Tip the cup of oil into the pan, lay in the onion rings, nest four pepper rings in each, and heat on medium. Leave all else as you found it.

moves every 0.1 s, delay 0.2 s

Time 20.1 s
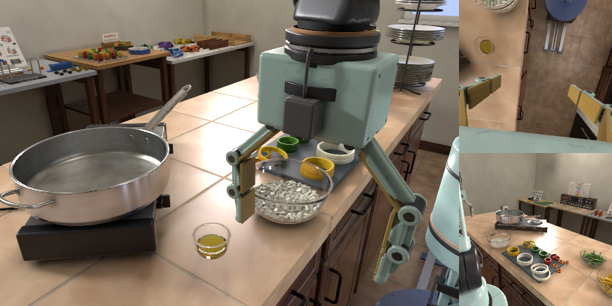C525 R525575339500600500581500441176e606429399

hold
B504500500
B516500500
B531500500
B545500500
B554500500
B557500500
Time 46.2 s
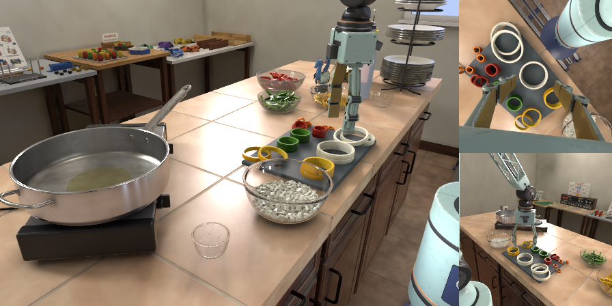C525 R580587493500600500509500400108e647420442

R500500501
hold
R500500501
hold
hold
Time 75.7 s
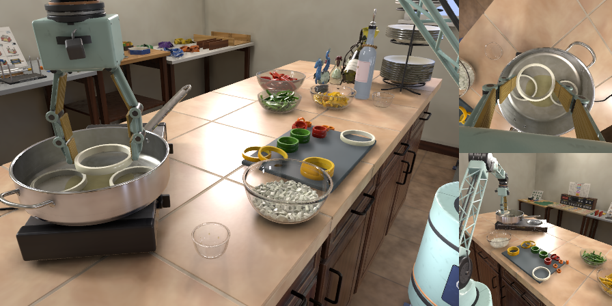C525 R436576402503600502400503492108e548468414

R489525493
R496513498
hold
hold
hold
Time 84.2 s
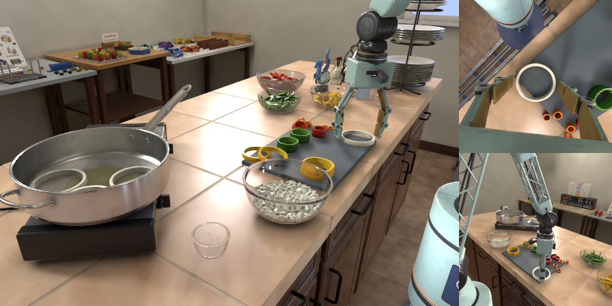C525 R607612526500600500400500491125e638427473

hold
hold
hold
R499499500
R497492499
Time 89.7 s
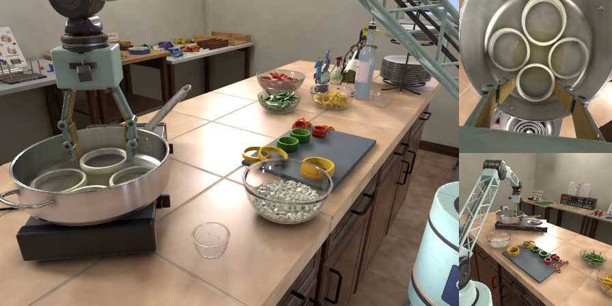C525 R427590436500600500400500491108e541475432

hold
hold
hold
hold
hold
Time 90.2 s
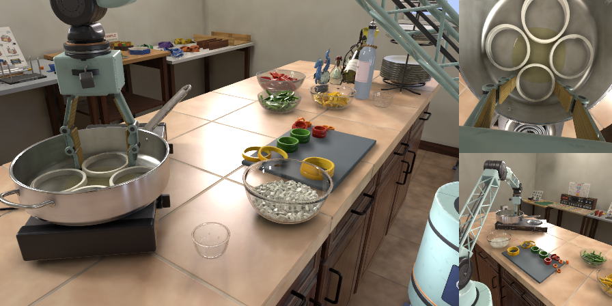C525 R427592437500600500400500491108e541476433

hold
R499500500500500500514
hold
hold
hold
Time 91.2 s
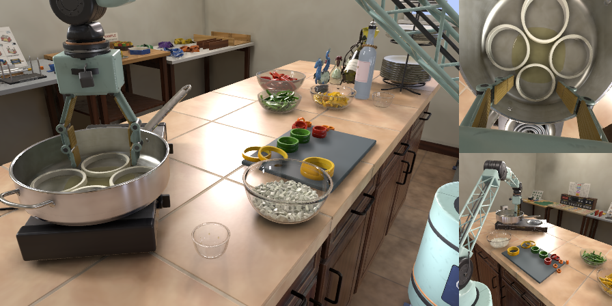C525 R427590437500600500400500491122e541475433

R512452505501500501500
R520451508
R531459513501500501500
R539470518502500502500
R548484521502500502500
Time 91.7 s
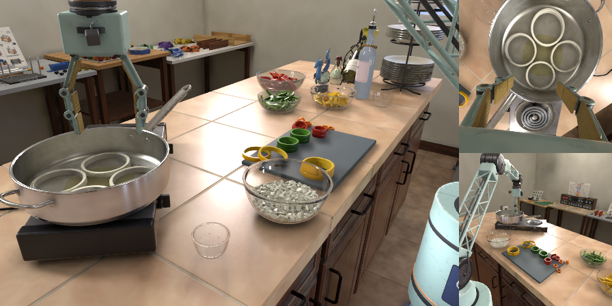C525 R435569440498600501400498491122e553463434

R550495522502500501500
R550506522502500501500
R550511521502500501500
R551514521502500500500
R549516522502500500500
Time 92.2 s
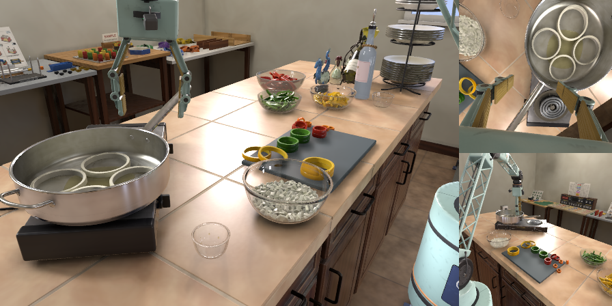C525 R460567451492600504401492491122e578444437

R549517521502500500500
R549517522503500501500
R549517521
R549516521502501500500
R549516521502501501500
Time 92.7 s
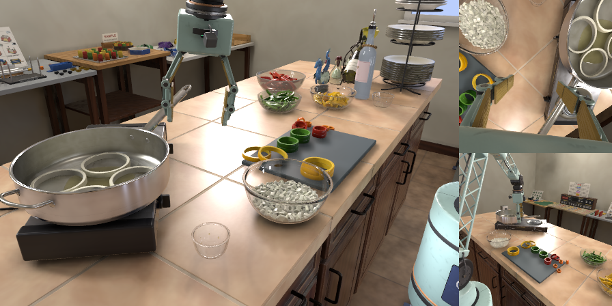C525 R485576462488599507401489490122e596434439

R549517521503500501500
R549517521503500500500
R549516522502500500500
R549516521502500500500
R550516521502501500500
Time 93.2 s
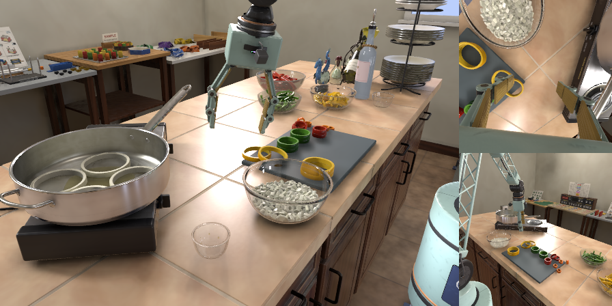C525 R510585473484598510402485490122e613428442

R547517520502501500500
R544518520
R532519516
R518519511
R506514506
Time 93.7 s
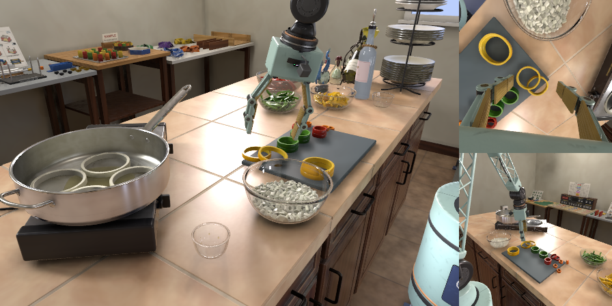C525 R533594483481598511402482490122e624425444

R501507502
hold
hold
R500501500501500500481
R499506501
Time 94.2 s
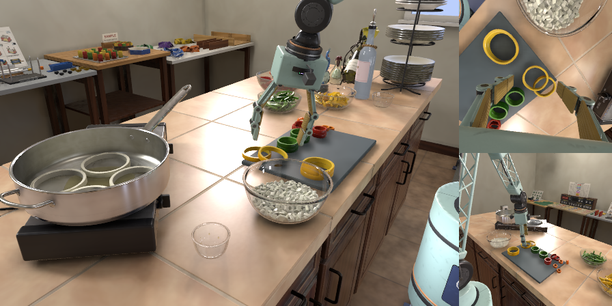C525 R535597484483598512402484490122e621426446

R498513501500500500500
R496519503
R496522503
R497519502
R498514501
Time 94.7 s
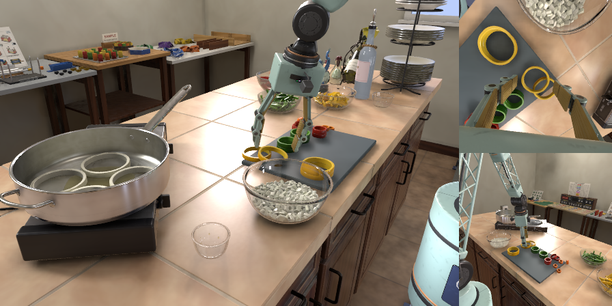C525 R534603485483598512402484490103e617427447

R499506501
hold
R500500500
hold
R500500500500500500479
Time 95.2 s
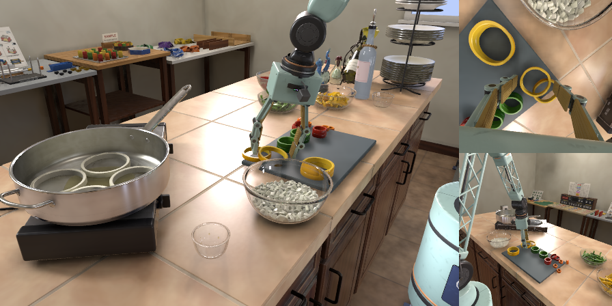C525 R533608486483598512402484490103e611429450

hold
R500500500
hold
hold
hold
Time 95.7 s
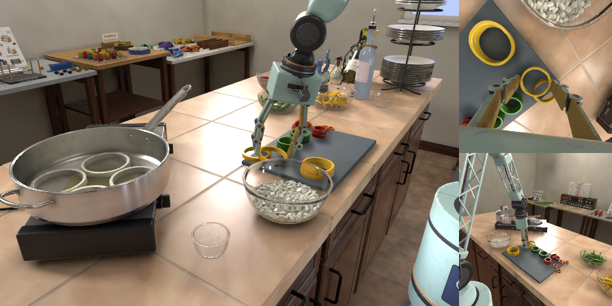C525 R533608485483598512402484490087e611429450

R500499500
R499492498
R497483495
R490471488
R482464482
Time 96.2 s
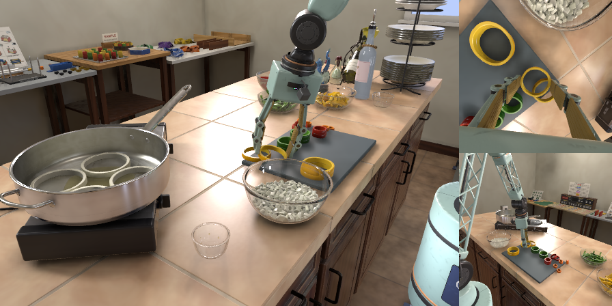C525 R532605485483598513402484490086e613428448

R474462476499500498500
R468464473498500498500
R465467470497499498500
R464469468497499498500
R462472467497500499500
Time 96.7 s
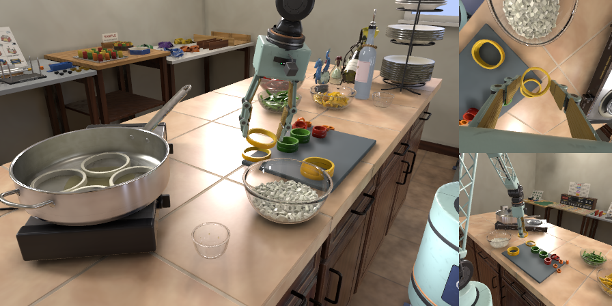C525 R519586473486598512401487491086e618426440

R460475467497500499500
R460478466497500499500
R459481465497499499500
R458484464497499499500
R457486464497500499500
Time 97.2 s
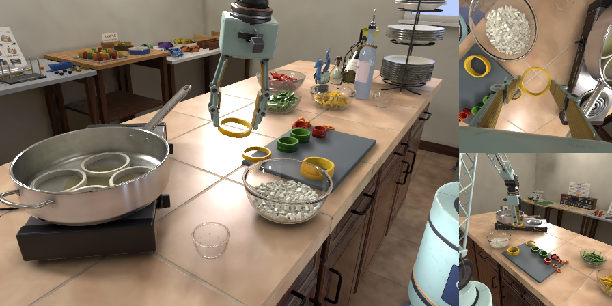C525 R502574458489599510401490491086e612428436

R457487463497500499500
R457489463497500499500
R457491463497500499500
R456493463497500499500
R456495463497499499500
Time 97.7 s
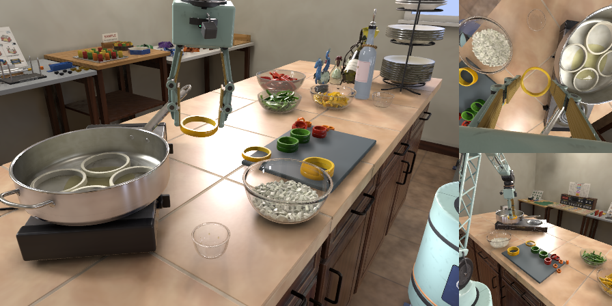C525 R478566437494600507401494491086e592436430

R455497462497499499500
R455500463497500499500
R456503463497500499500
R456508463497500500500
R457513463497500500500
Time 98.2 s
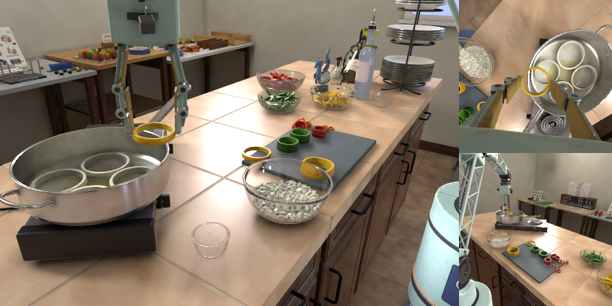C525 R458564420498600504400498491086e576445424

R459521465497500500500
R462528468
R466534472498500501500
R471535476
R479531483
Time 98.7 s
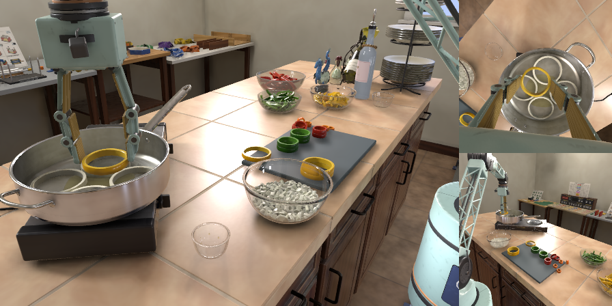C525 R438573403501600501400501491086e554463416

R488523490
R495512496
hold
hold
hold
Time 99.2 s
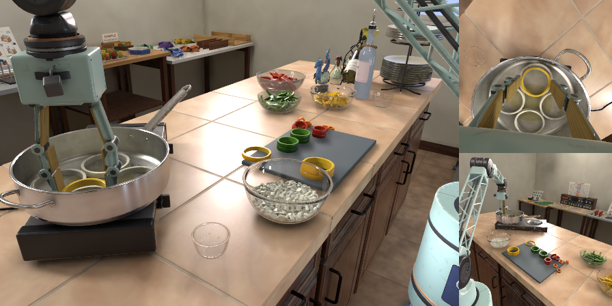C525 R431585396500600500400500491086e544473412

R500507501
R500512501
R500514501
R500511501
hold
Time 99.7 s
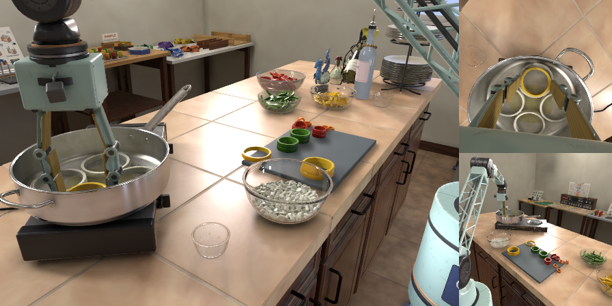C525 R431588396500600500400500491086e544474412

R499502500
hold
hold
hold
hold
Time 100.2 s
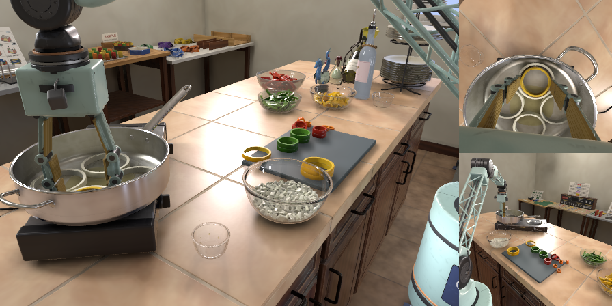C525 R430590397500600500400500491086e543474412

R500501500500500500517
hold
hold
hold
hold
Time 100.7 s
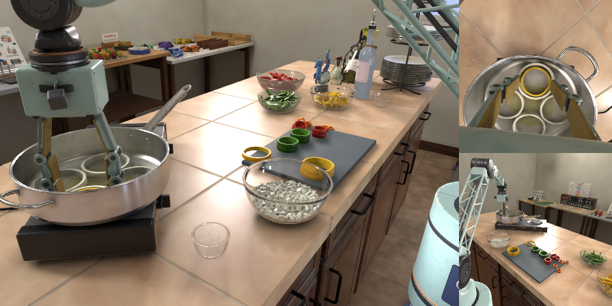C525 R430590397500600500400500491102e543474412

hold
R500495500
R501486501
R506474506
R513464513
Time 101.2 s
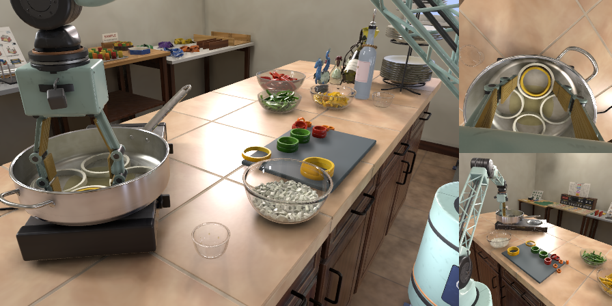C525 R431588397500600500400500491103e544473412

R521462523
R529466531
R535476538
R538482541
R539488542
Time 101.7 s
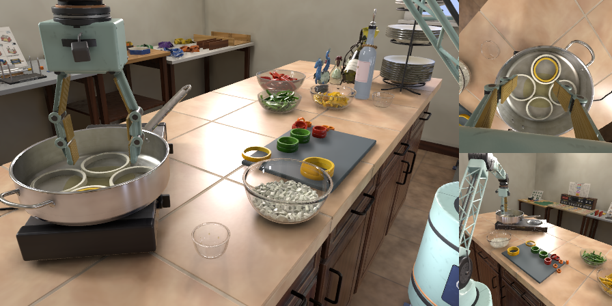C525 R442571409499600500400499491103e558459419

R540492543
R540496543
R540499544
R540501544
R540503544
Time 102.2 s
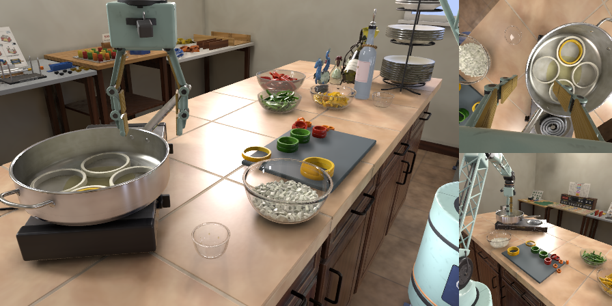C525 R460568429498600499400498491103e572447428

R539506543
R539509543
R539512543
R539514542
R538517541
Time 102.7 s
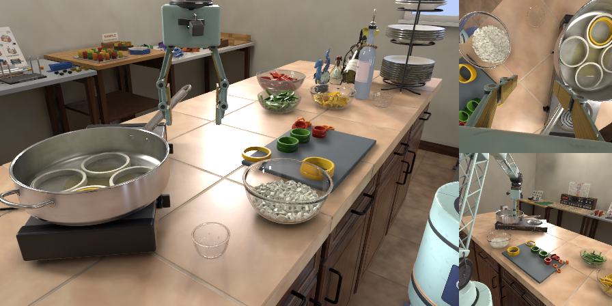C525 R481570451499600499400498491103e588438437

R537520541
R537522541
R536524540
R536526539
R535528538
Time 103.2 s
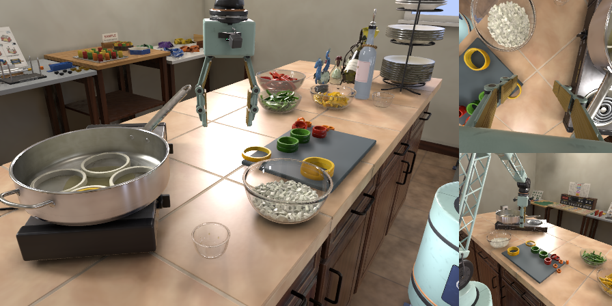C525 R500580472499600499400499491103e598434446

R534529537
R532530535
R525528528
R516524519
R508516509
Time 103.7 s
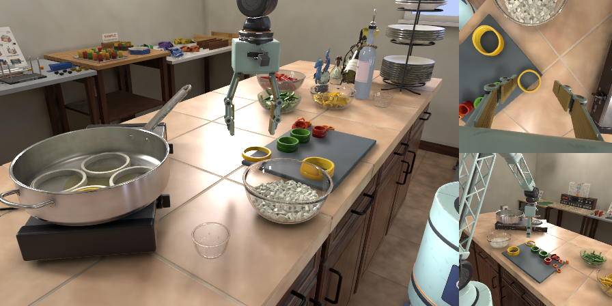C525 R517595491499600498400499491103e601434455

R503508504
hold
hold
R500506500
R500513500
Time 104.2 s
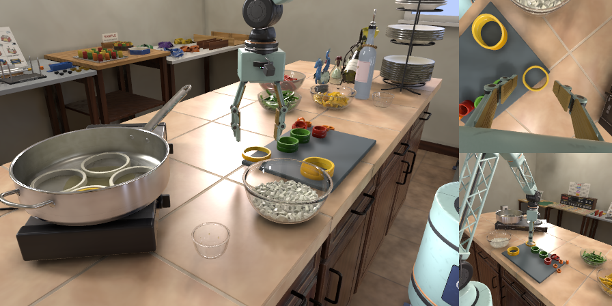C525 R520600494500600500400500491103e599435458

R499520500
R499522499
R500518500
R501513500
R500507500
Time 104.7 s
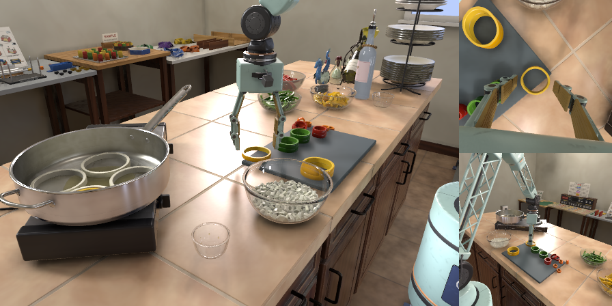C525 R520609494500600500400500491103e594438461

hold
hold
hold
R500500500500500500479
hold
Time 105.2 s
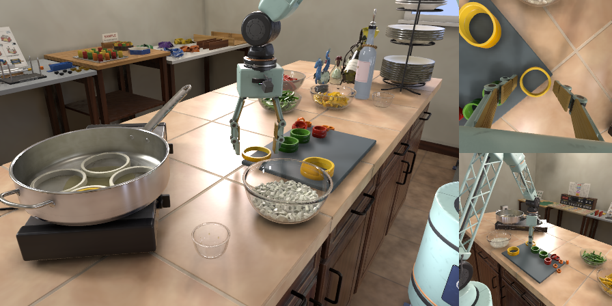C525 R520611494500600500400500491103e593439461

hold
hold
hold
hold
R499495500
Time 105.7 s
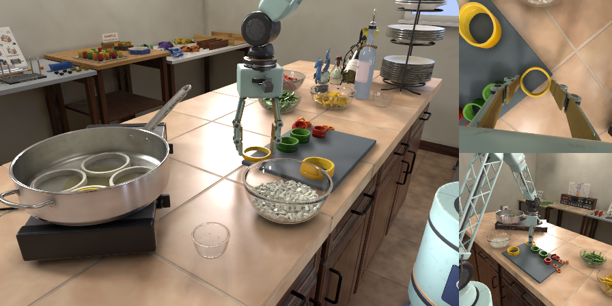C525 R520611494500600500400500491087e593439461

R498487499
R494474496
R488463492
R481455488
R475453484
